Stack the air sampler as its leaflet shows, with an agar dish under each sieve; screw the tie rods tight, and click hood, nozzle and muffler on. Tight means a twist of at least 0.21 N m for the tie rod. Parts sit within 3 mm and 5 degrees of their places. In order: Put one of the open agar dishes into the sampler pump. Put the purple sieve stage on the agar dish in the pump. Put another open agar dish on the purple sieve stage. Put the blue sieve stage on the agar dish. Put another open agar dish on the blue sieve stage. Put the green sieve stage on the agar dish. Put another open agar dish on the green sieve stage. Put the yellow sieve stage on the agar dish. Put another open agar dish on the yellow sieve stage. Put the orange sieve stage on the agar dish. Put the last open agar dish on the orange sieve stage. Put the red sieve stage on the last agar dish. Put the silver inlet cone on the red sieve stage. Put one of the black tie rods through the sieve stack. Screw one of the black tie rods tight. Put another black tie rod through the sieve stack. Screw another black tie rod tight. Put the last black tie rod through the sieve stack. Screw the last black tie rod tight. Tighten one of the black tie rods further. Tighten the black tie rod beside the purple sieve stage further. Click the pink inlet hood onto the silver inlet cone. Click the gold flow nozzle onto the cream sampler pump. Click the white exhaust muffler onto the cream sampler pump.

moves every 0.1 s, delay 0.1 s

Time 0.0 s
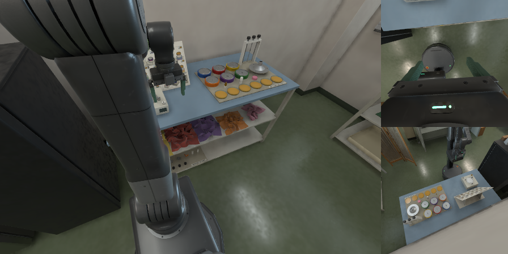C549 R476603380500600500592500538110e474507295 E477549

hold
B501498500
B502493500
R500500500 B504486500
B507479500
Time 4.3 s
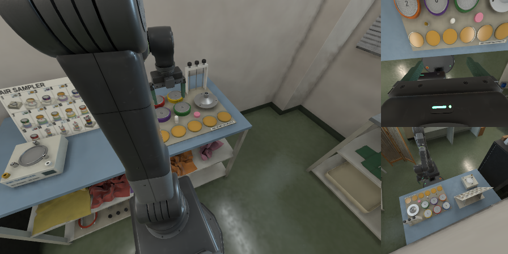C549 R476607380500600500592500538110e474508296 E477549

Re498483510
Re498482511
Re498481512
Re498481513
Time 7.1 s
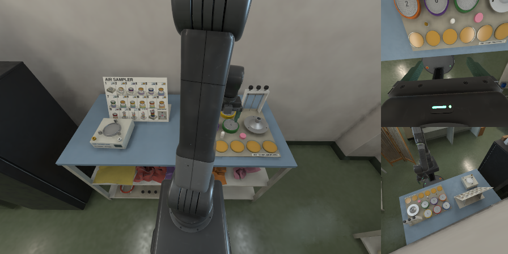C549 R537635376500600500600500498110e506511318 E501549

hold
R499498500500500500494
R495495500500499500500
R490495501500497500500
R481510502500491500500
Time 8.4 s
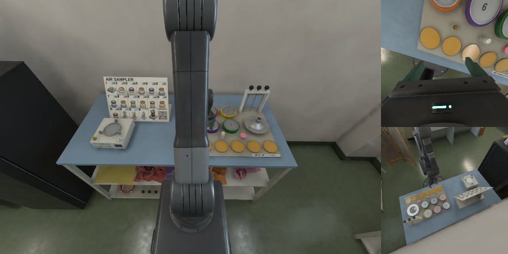C549 R512666380500600499590500544104e498521343 E501549

R470542504501484500500
R472541504500484501500
R476539504500485501500
R484532502501490500500
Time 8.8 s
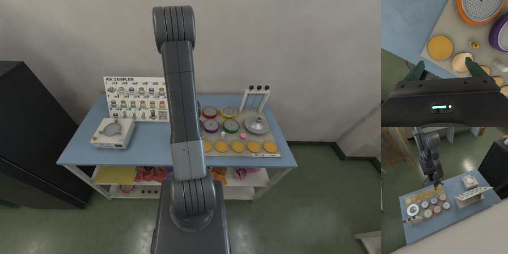C549 R499684383500600499577500564104e488535359 E501549

R491522500501495500500
R496511499
hold
hold
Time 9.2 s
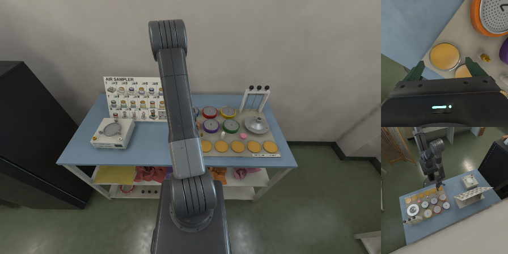C549 R496693383500600500572500569104e482543367 E501549

hold
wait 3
R501499499500499500500
hold
hold
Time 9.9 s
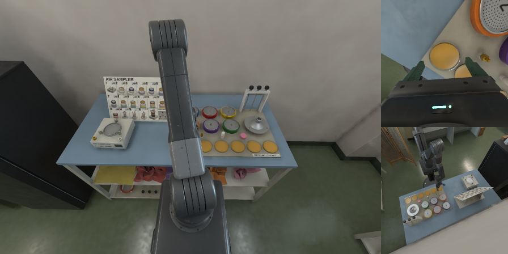C549 R496692383500600500572500570104e482543367 E501549

hold
R500507499
R500514500
R500516500
R501513499
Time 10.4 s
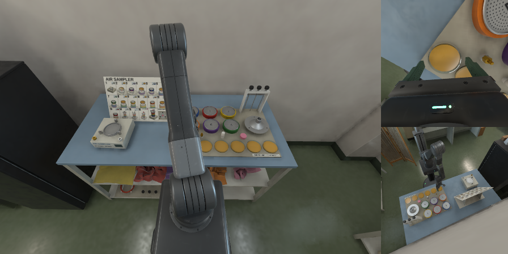C549 R496696383500600500571500570104e482546370 E501549

R501507499
hold
hold
R500499499500500500478
hold
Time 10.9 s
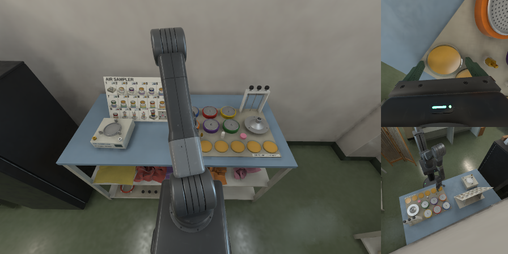C549 R496699383500600500571500570104e481550372 E501549

hold
hold
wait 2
R499498499500500500495
R495491500
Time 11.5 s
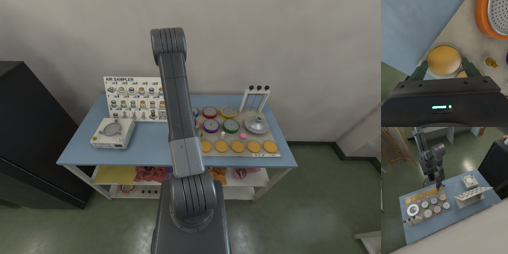C549 R496699383500600500571500570086e481550372 E501549

R489484501
R475482504500499500500
R461484507
R453487508500498500500
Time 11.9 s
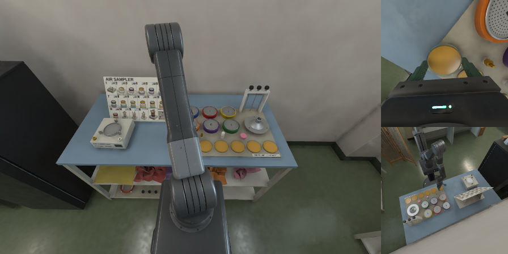C549 R490694384500600500571500570086e477545368 E501549

R451488509
R451489508500498501500
R450489509500498501500
R450489509500498501500
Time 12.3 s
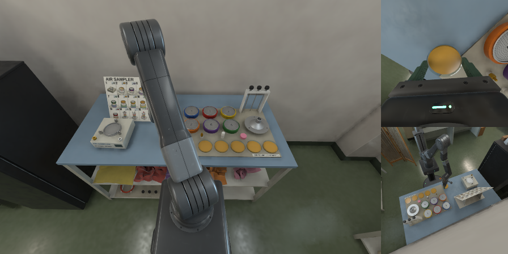C549 R470689388501600500569500572086e465542360 E501549

R451489508500498501500
R451490508500498501500
R451490509500498500500
R451489509500498500500
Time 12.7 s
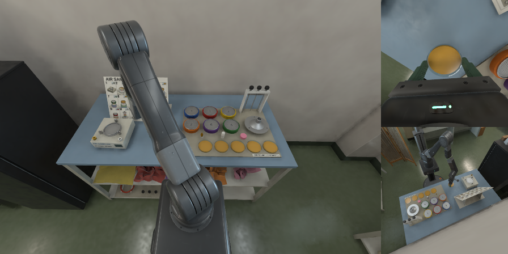C549 R448685392500600500567500574086e455542354 E501549

R451489508
R452489508500498501500
R452489508500498501500
R451489509501498501500
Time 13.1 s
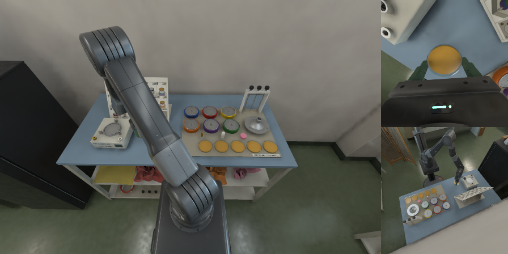C549 R427680396501600500565500576086e446544350 E501549

R451489508501498500500
R451489508500498500500
R451489509500498501500
R452490509500498501500
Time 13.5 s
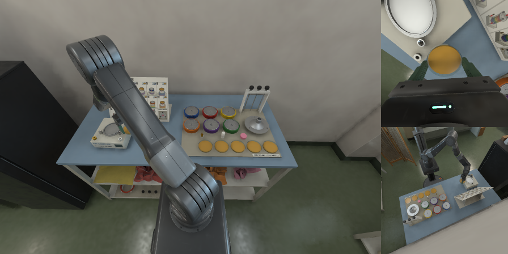C549 R405676400501600500563499578086e438548347 E501549

R452492508500498501500
R454498508500498500500
R459505507
R474511504
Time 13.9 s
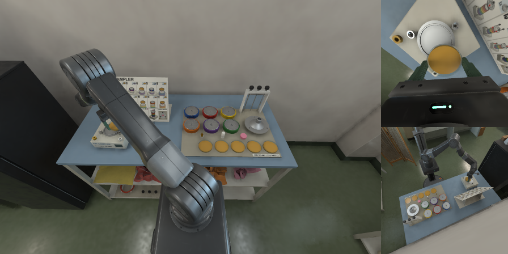C549 R384673404501600500560500580086e429557346 E501549

R488514501
R497509500
hold
hold
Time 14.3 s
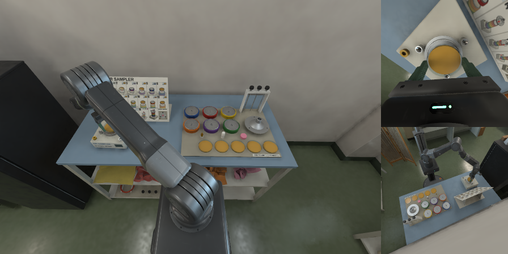C549 R377678405501600500560500580086e425565347 E501549

hold
hold
hold
R502499499
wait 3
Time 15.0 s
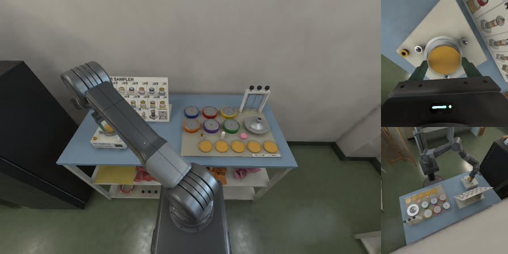C549 R377678405500600500560500580086e425565347 E501549

R500499499
R498500499
R497502499
R498503499
R500504499
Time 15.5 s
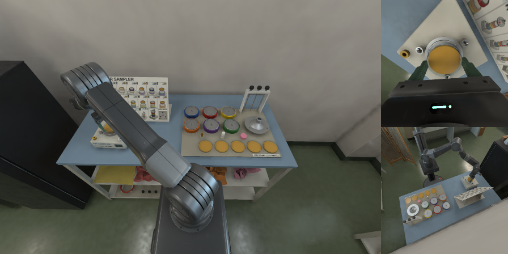C549 R376679405500600500560500580086e424566347 E501549

R501504499
R501504499
R501504499
R501504499
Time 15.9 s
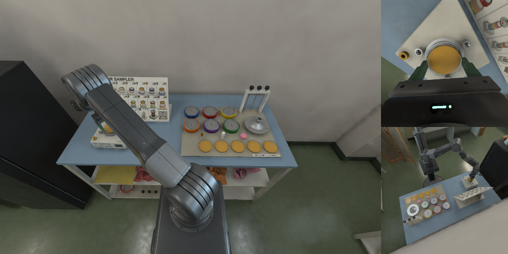C549 R376681405500600500560500580086e423567348 E501549

R501504499
R501503499
hold
hold
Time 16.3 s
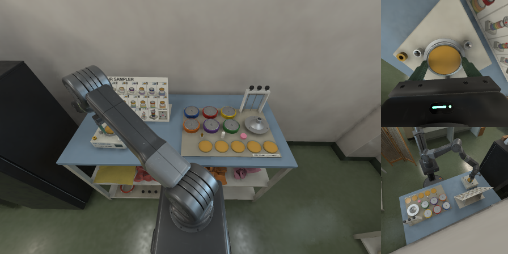C549 R376683405500600500560500580086e423568348 E501549

hold
R500499499500499500524
hold
R501499499
hold
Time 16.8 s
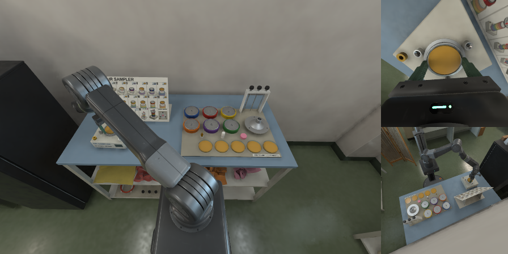C549 R376684405500600500560500580090e423569348 E501549

hold
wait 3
R505489500500501501500
R512481500500502501500
R529483502500504500500
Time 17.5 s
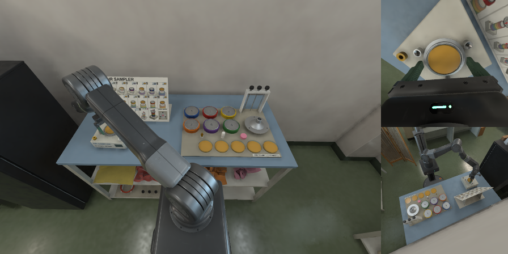C549 R377682405500600500560500580110e424567348 E501549

R545492504500506500500
R554497505500507500500
R556500505500507500500
R556501505500508499500
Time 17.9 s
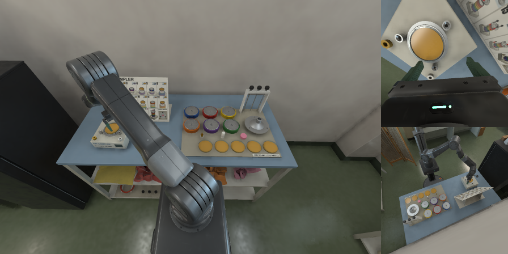C549 R393678407500600500566501575110e432557350 E501549

R556502505500508499500
R556501505500507500500
R556501505500507500500
R556501505500508500500
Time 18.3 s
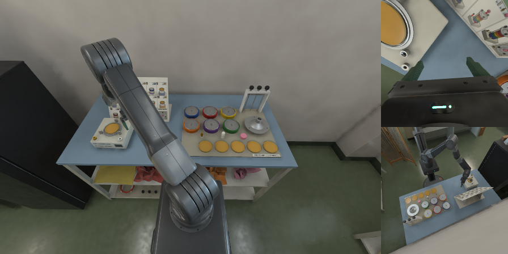C549 R417679410500600500574501567110e443551354 E501549

R555502505501508499500
R555502505501507499500
R555502505500507500500
R556501505500508500500
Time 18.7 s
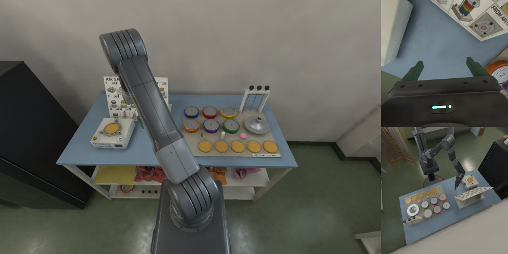C549 R440680412500600500581500558110e455547359 E501549

R556501505500508500500
R556501505500507499500
R556502505500508499500
R555502505500508500500
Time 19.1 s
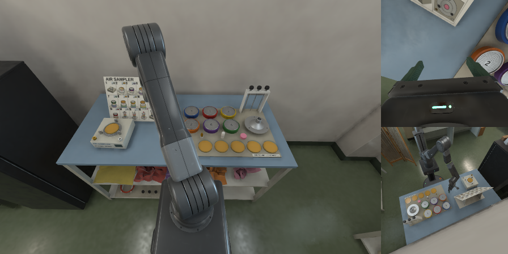C549 R464681415500600500587500549110e468545364 E501549

R555502505500507500500
R555501505500507499500
R556501505500508499500
R555502505500508500500
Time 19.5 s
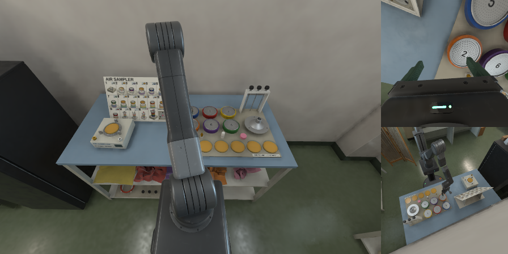C549 R487682417500600500592500539110e482545368 E501549

R555502505501508500500
R555502505501507499500
R555502505500507499500
R553504505500507500500
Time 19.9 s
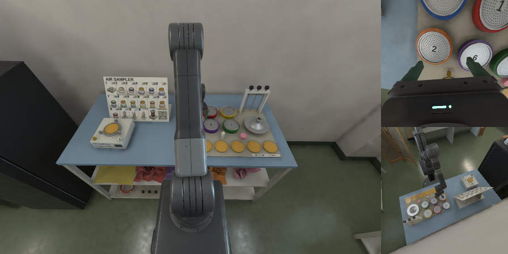C549 R511683420500600500596500528110e496546372 E501549

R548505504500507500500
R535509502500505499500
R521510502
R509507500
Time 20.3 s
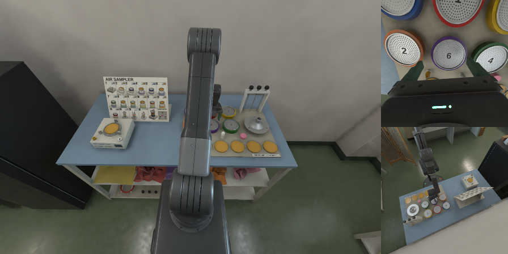C549 R531686422500600500598500518110e509551374 E501549

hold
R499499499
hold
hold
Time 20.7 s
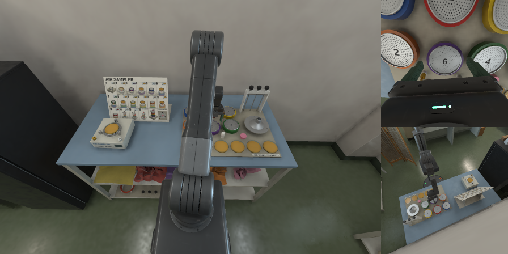C549 R533688422500600500598500518110e510552375 E501549

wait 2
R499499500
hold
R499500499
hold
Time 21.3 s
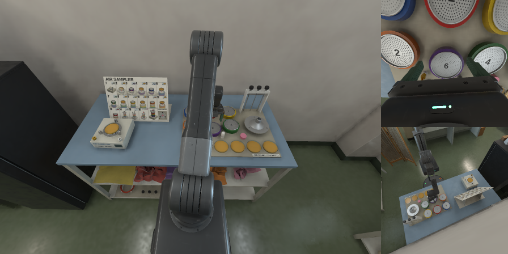C549 R533688422500600500598500518110e510552375 E501549

hold
R502499492
R504501486
R505506483
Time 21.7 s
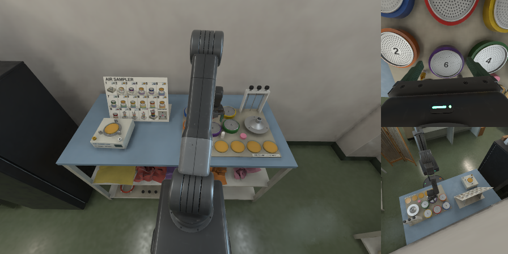C549 R533688420500600500598500518110e510552375 E501549

R504512484
R502515489
R500513496
R500507498
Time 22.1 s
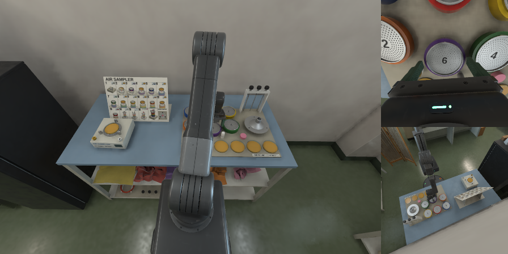C549 R535693415500600500598500518110e512553376 E501549

R500502499
hold
hold
R499499499500500500478
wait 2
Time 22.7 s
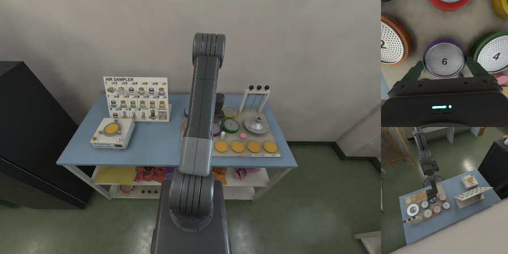C549 R535695415500600500598500518110e512554376 E501549

hold
hold
hold
R500494500500500500492
R500483500
